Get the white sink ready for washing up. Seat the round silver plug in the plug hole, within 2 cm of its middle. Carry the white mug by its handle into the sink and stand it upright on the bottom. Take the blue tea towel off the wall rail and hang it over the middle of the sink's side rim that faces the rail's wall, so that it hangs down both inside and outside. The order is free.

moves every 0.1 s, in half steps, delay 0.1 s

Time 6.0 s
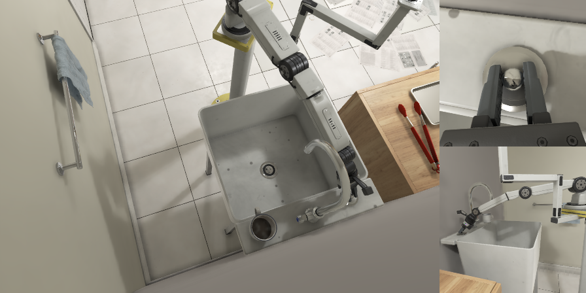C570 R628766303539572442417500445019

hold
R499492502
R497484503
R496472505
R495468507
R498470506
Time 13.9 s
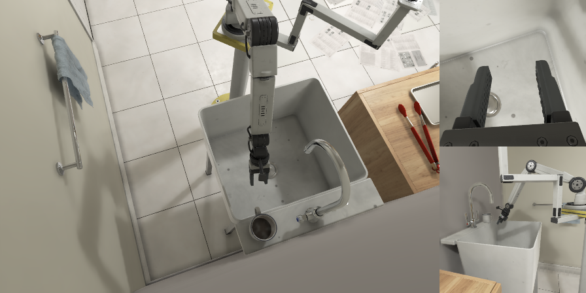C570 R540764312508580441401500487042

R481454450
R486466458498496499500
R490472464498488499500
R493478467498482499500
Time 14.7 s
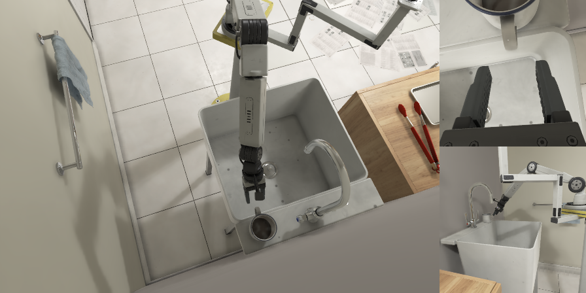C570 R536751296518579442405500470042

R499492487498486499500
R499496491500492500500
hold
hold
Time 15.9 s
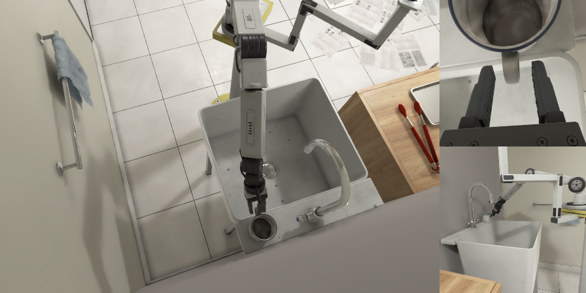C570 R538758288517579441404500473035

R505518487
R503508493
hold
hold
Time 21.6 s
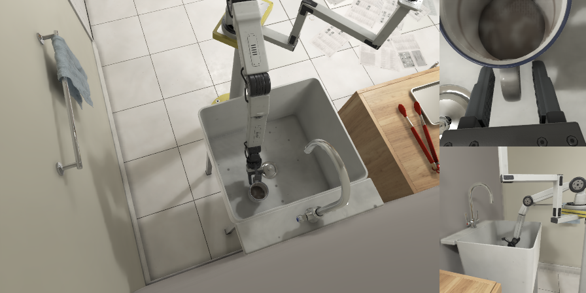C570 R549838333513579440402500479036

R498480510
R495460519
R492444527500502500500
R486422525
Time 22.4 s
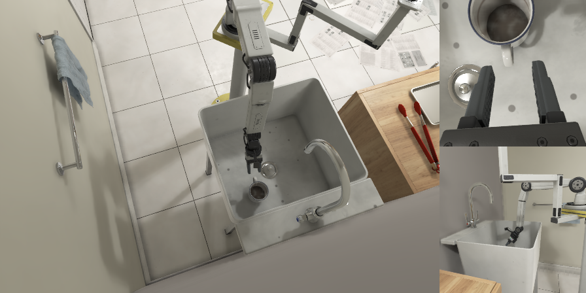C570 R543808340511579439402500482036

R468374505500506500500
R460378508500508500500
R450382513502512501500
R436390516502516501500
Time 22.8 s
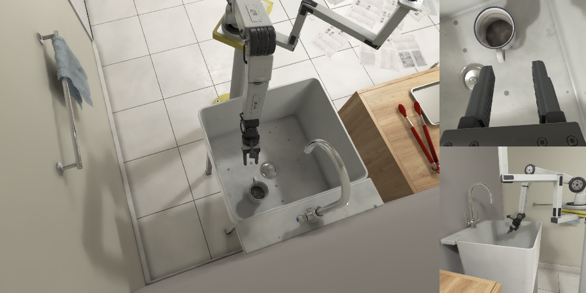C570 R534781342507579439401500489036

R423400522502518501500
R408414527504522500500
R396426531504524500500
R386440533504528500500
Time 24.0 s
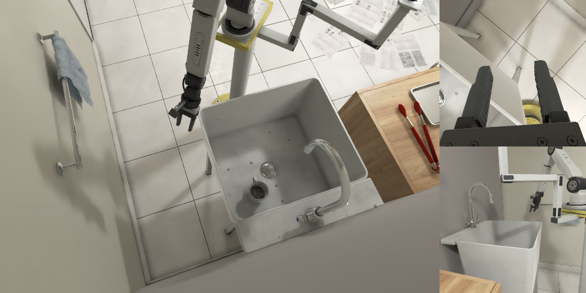C570 R461747368472584453414500552042

R379472558500532500503
R381474559500532500500
R384474562500532500503
R383472564500530500500
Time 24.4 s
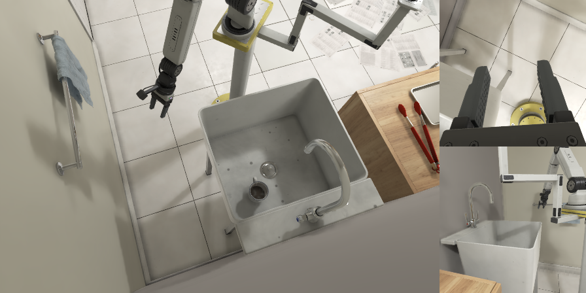C570 R436741380462584461428500570048

R384472567500530500504
R383472569500528500500
R385474571499528502504
R386474572499526502500
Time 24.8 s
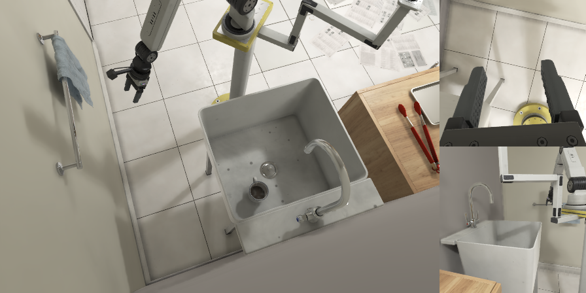C570 R415736392455584468443500582056

R386474572499524502503
R387472570499522502500
R389472571499520502504
R390474569499520502500
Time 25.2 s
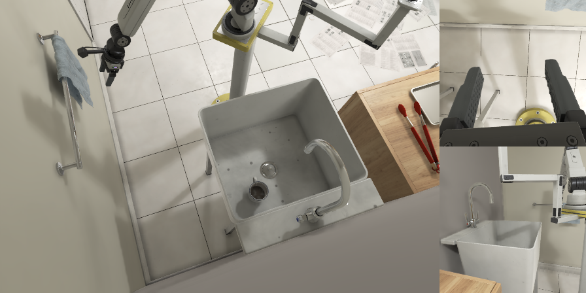C570 R391730407450583476457500590063

R390478569499518502503
R389488571499516502500
R391500571501512503500
R401518567
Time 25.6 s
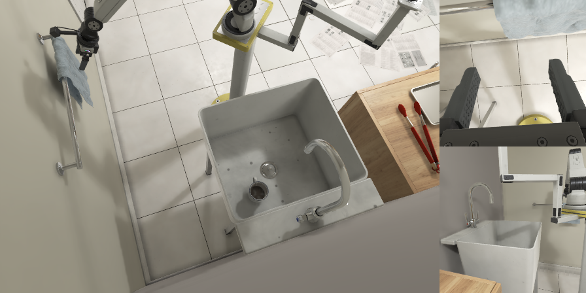C570 R368728422446582481467500595066

R413532559499502502500
R433540545
R453538533
R472530521502498501500
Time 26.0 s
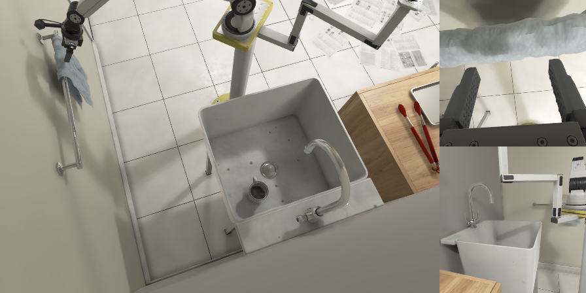C570 R352736433446582482468500595066

R484518513
R492510505500498500500
hold
hold
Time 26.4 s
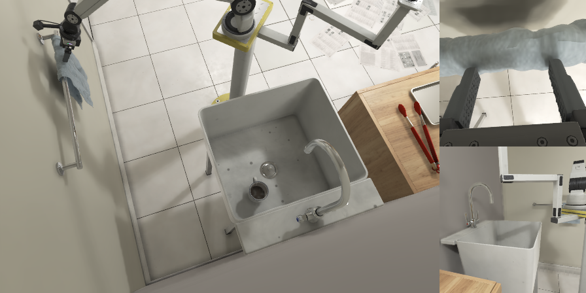C570 R350738434446582481467500594066

hold
R500498500
R498498499
R495496496
R495496496
R495500496
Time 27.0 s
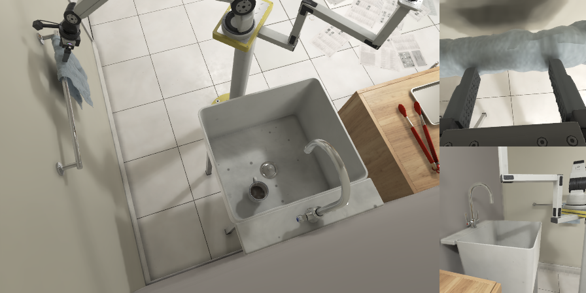C570 R350737434446582481467500594066

R494506498
R494508498
R493508497
R493510497
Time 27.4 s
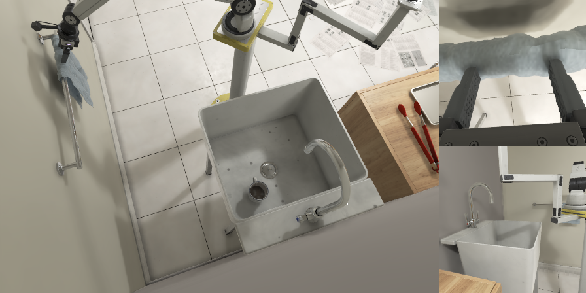C570 R349738433446582481467500594066

R494512498
R494510498
R494510498
R502500501
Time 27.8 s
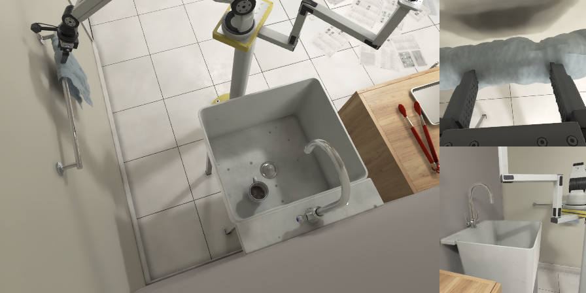C570 R347739433446582481467500594066

R502502501
hold
hold
hold
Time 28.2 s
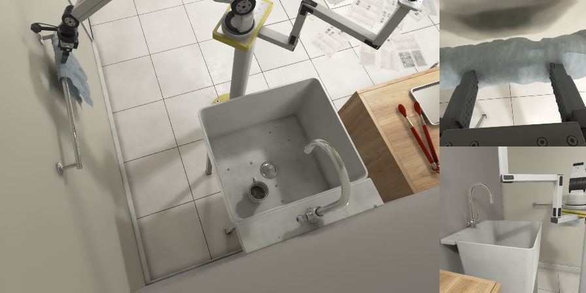C570 R348740433446582481467500594066

hold
R498502499
R498504499500500500490
R498504499500500500490
R498506499500500500490
R498506499500500500490
R500506500500500500490
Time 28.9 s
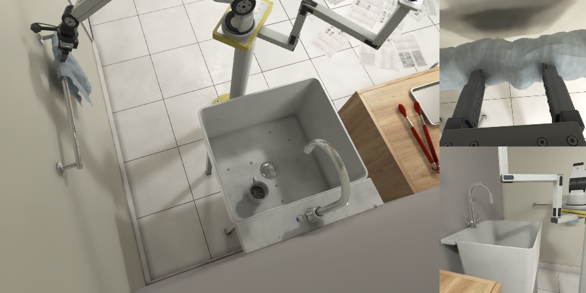C570 R347739433446582481467500594047

R500506500500500500490
R498506499500500500490
R498506499500500500490
R500506500501500498490
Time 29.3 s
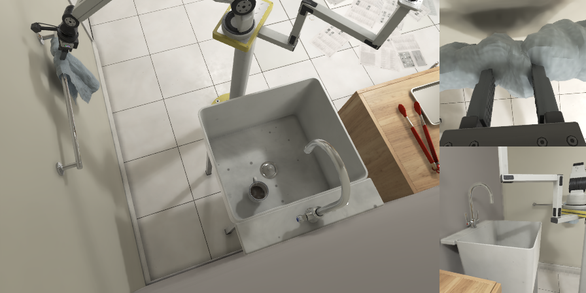C570 R347739433445582481467500594028

R501506498501500498490
R499506497500500500490
R498506499500500500491
R500506500500500500493
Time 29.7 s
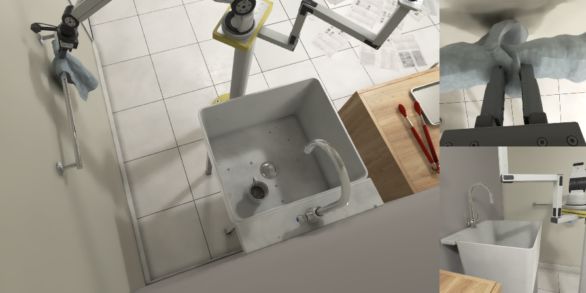C570 R347739433445582481467500594011

R500506500501500498494
R500506500501500498495
R500506500501500498495
R500508500500500500495
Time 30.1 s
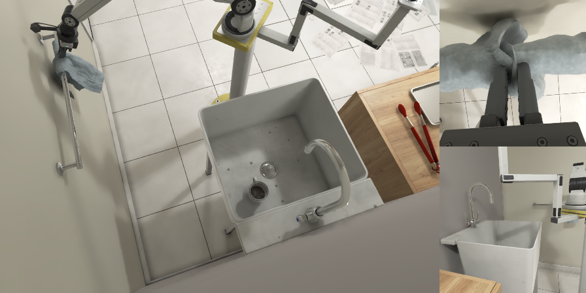C570 R347739433446582481467500594009

hold
hold
hold
hold
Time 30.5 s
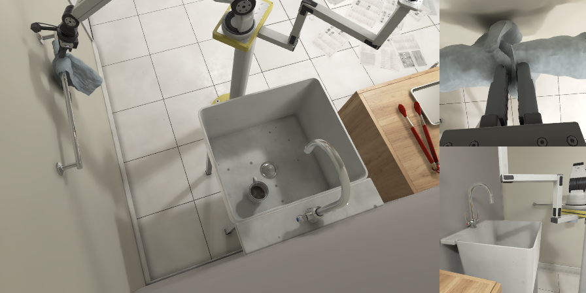C570 R347739433445581481467500594009

R503500499
R503490499
R504470501
R506454502
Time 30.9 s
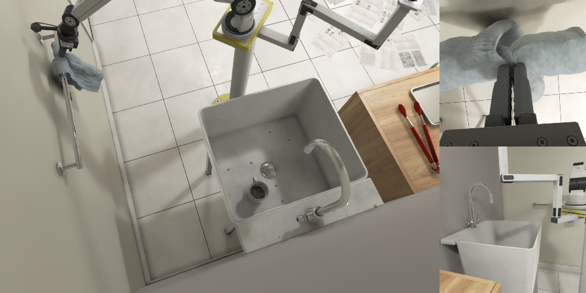C570 R348738433446582481467500594003

R509446504
R509448504
R506460502
R504476501
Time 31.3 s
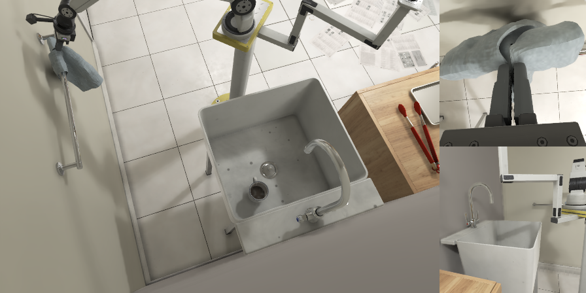C570 R349727433446582481467500594003

hold
hold
R500500500
hold
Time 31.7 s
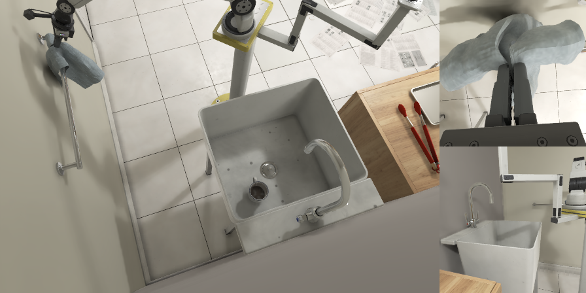C570 R350725434446582481467500594003

hold
hold
hold
hold
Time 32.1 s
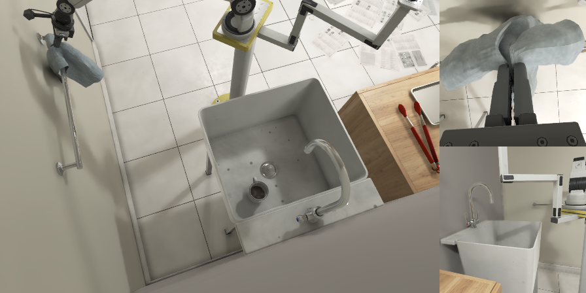C570 R350725434446582481467500594003

hold
hold
hold
hold
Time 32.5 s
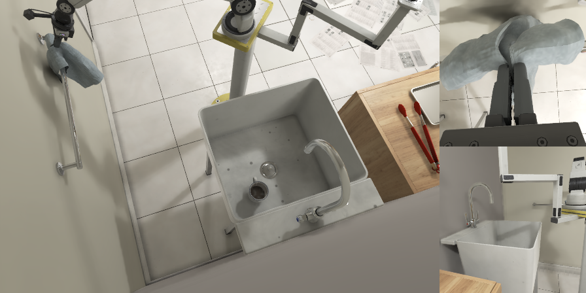C570 R350725434446582481467500594003

hold
hold
hold
hold
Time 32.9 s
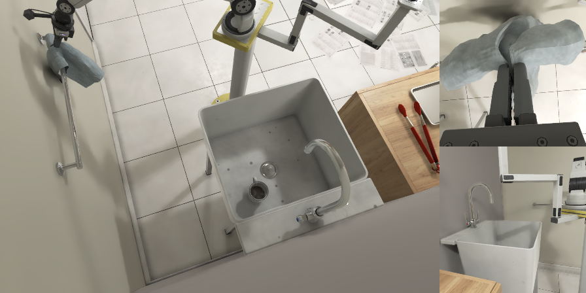C570 R350725434446582481467500594003

hold
hold
hold
hold
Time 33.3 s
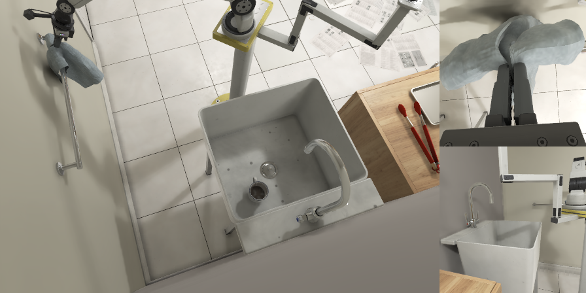C570 R350725434446582481467500594003

hold
hold
hold
hold
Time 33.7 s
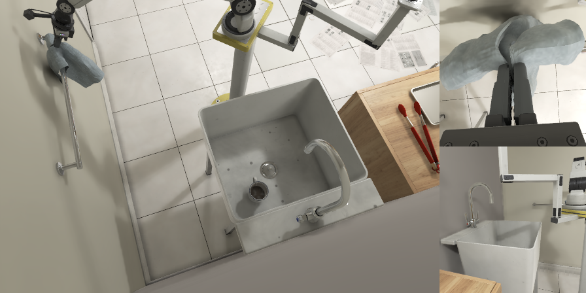C570 R350725434446582481467500594003

hold
R506492500
R513482501
R521464502
R532448502
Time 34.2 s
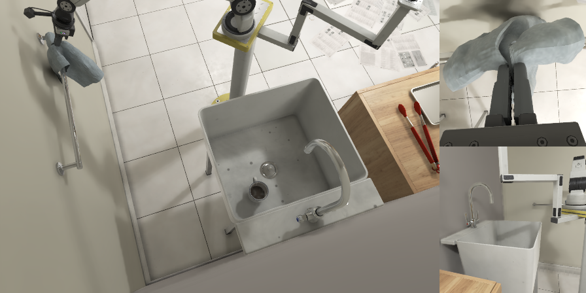C570 R352721434446582481467500594003

R546428498
R560416495
R575412488500502500500
R585416479500504500500
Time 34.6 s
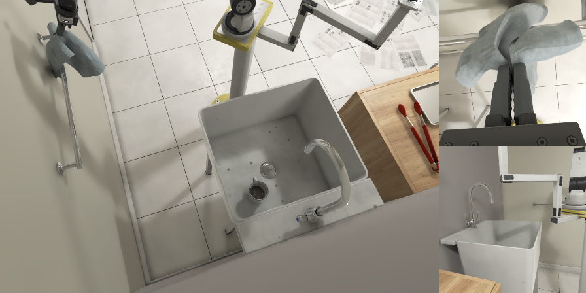C570 R367702432445582482468500595003

R592426467501504498500
R599440455501504498500
R603458445500504500500
R602472436498504499500
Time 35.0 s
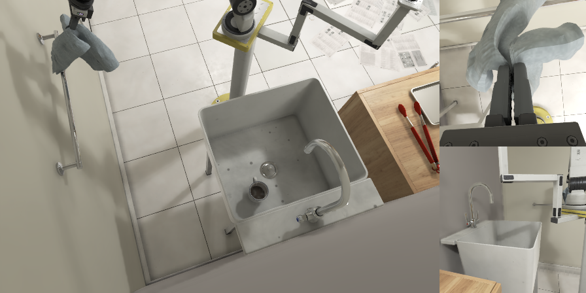C570 R388691422445582483471500596003

R602486430498504499500
R602496426500504500500
R601502423
R599504422
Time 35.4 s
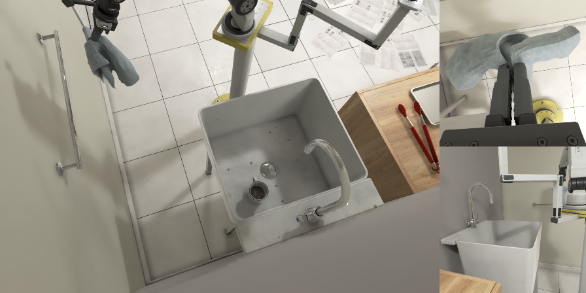C570 R410690406444582485473499596003

R601504423
R601504423
R601504423
R599504422499498497500
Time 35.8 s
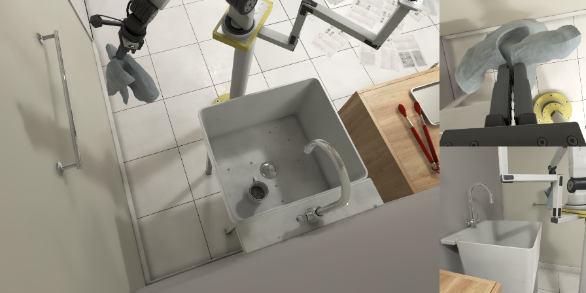C570 R428691392444582485473499596003

R599504422499496497500
R601504423500496500500
R601504423500496500500
R599504422498496499500
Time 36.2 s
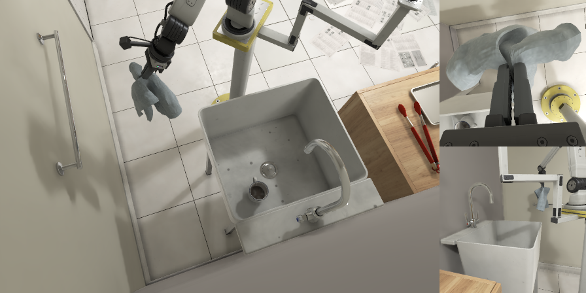C570 R450691376445582483470499595003

R599502422498496499500
R601502423500496500500
R601504423501496498500
R599504422
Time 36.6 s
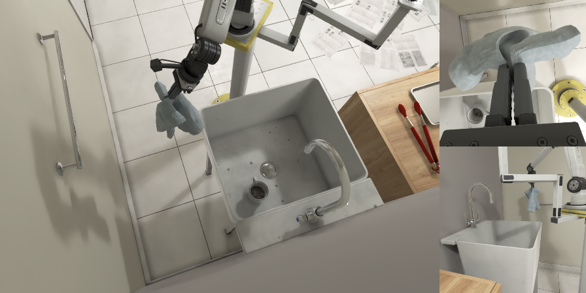C570 R471692359446582482467500594003

R598504424
R595506425
R588516433
R576532442
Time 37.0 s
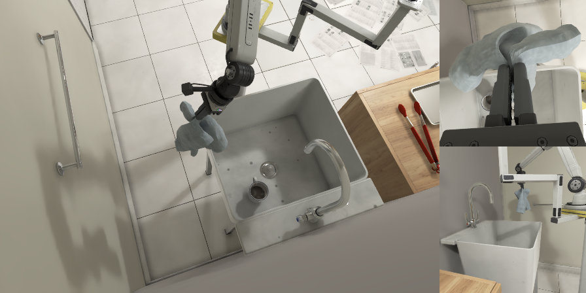C570 R493695342446582481467500594003

R559554454
R541574466
R522588481
R509596493
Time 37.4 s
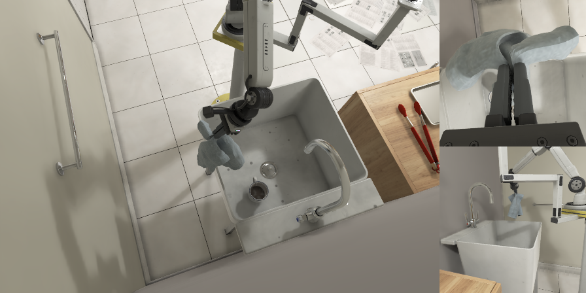C570 R501711336446582481467500594003

R503598499
R500598500
R500600500
R500600500
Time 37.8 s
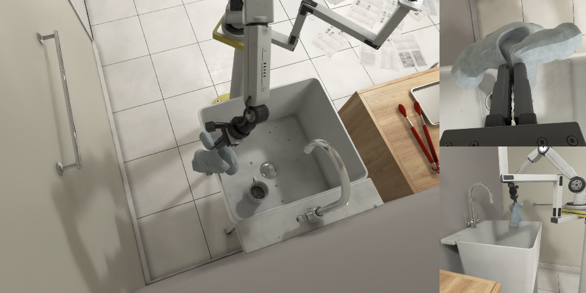C570 R501729336446582481467500594003

R499598502
R499596502
R500590500
R500580500
